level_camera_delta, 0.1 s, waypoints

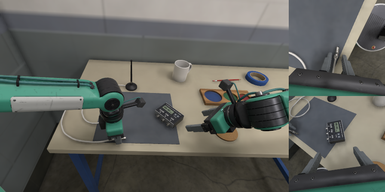R 214 432 350, -44 77 46, 73 0 68, 92. L -65 503 319, 7 100 2, 20 0 -98, 28. Camera 528, 4 68 73, 100 -6 0

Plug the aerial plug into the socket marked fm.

R500500500 L500511500500500500500
